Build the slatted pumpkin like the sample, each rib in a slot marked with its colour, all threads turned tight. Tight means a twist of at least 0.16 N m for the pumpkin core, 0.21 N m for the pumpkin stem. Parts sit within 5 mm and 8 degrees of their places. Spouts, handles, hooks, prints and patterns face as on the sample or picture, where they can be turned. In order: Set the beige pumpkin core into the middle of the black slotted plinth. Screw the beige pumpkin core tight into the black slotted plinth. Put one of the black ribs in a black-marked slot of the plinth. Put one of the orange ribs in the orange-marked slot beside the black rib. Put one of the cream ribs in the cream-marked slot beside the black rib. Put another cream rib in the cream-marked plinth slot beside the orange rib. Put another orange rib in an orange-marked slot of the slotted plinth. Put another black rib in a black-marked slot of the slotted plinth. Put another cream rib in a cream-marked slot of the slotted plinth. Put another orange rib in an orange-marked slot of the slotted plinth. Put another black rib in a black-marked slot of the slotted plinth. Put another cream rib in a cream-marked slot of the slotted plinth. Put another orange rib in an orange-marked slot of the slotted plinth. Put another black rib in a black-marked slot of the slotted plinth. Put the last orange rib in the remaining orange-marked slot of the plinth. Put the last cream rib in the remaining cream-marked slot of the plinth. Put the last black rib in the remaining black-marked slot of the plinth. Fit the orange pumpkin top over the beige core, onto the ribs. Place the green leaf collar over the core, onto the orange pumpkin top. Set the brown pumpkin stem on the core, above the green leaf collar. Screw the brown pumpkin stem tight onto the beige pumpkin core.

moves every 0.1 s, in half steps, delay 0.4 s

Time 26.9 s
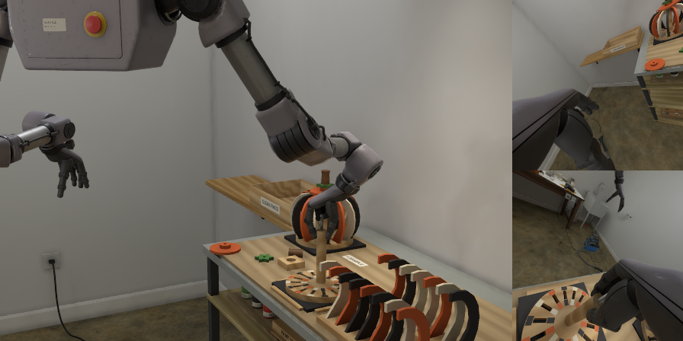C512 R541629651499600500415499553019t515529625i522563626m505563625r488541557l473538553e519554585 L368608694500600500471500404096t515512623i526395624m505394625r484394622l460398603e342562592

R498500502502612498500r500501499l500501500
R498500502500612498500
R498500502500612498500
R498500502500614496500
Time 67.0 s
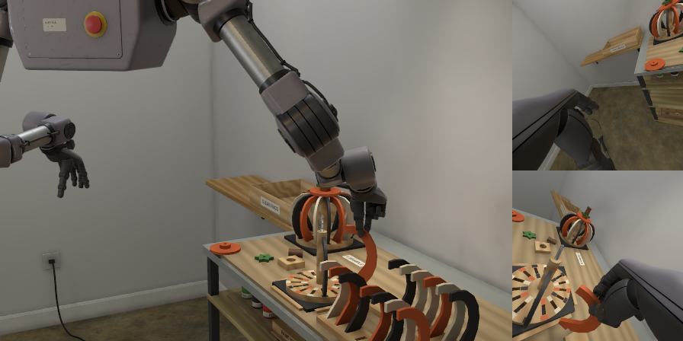C512 R562619628503600506544494590002t515538624i521555626m505553626r488541557l473539553e522541534 L368608694500600500471500404096t515512623i526395624m505394625r484394622l460398603e342562592

R483520507498538498500
R494516502498518500500
R498510500
R500504500500500500500
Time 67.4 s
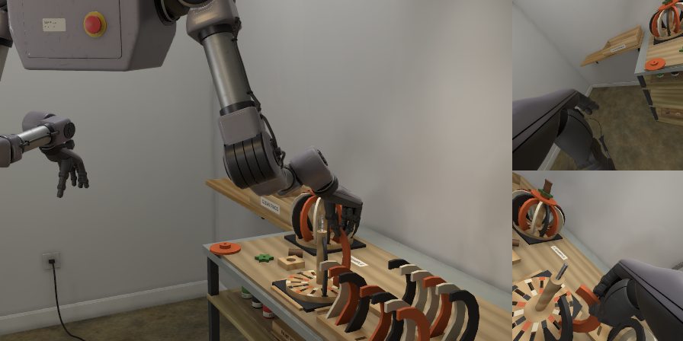C512 R551622634506600505583492555002t515538624i521555626m505553626r488542556l472540552e497558543 L368608694500600500471500404096t515512623i526395624m505394625r484394622l460398603e342562592

R500502500
hold
hold
R502500500500496500500
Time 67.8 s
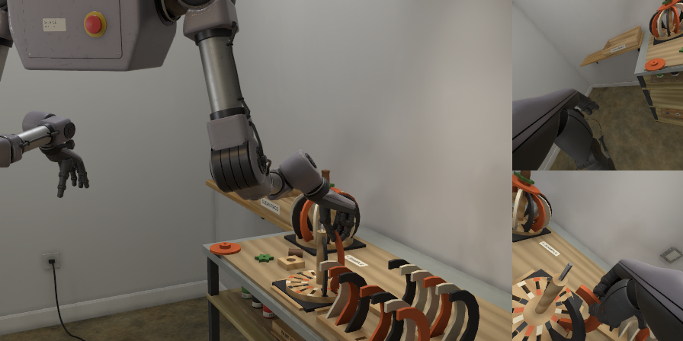C512 R549625634507600503589492544002t515538624i521555626m505553626r488542556l472540552e490562549 L368608694500600500471500404096t515512623i526395624m505394625r484394622l460398603e342562592

R502500500502488498500
R502502500504484498500
R500504500
R500506500
